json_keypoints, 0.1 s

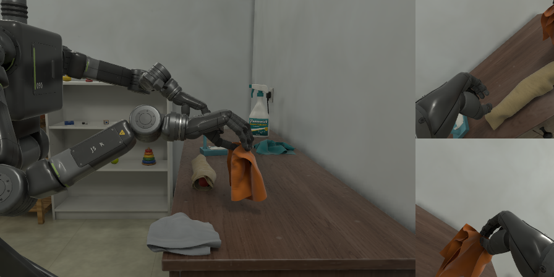R 621 -249 950, 74 2 -67, 67 2 74, 0, tips 14 42 122, 21 57 125, 4 58 126, -13 52 122, -28 53 109. L 522 91 929, 17 -1 -99, -98 7 -17, 18, tips 15 -30 125, 21 -64 126, 4 -63 126, -12 -63 122, -27 -66 109. Base. Camera 511 -996 1108, 4 98 -18, 100 -4 1
{"right": {"points": [531.4, -252.0, 1030.4, 613.8, -249.3, 942.6, 627.5, -248.9, 957.8], "thumb": [13.8, 41.9, 122.5], "index": [20.7, 56.6, 125.1], "middle": [4.3, 58.0, 125.6], "ring": [-12.5, 52.0, 122.1], "little": [-28.0, 53.2, 108.9]}, "left": {"points": [501.6, 92.7, 1046.7, 503.4, 92.5, 925.2, 541.1, 89.8, 931.8], "thumb": [14.9, -30.0, 124.6], "index": [20.7, -63.6, 125.6], "middle": [3.7, -63.2, 125.6], "ring": [-12.5, -63.5, 121.6], "little": [-27.3, -65.5, 109.3]}, "base": [0.0, 0.0, 0.000]}

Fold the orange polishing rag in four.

{"right": {"points": [533.4, -252.0, 1029.4, 615.7, -249.3, 941.5, 629.1, -248.9, 956.3], "thumb": [16.9, 56.4, 116.7], "index": [20.4, 46.9, 121.1], "middle": [4.6, 51.8, 122.9], "ring": [-12.5, 51.6, 122.0], "little": [-27.9, 53.2, 108.9]}, "left": {"points": [503.6, 92.8, 1045.6, 505.0, 92.7, 924.1, 542.8, 89.9, 930.6], "thumb": [15.1, -30.6, 124.2], "index": [20.7, -63.5, 125.6], "middle": [3.7, -63.1, 125.6], "ring": [-12.5, -63.5, 121.5], "little": [-27.7, -65.0, 109.3]}, "base": [-0.3, 0.0, 0.000]}
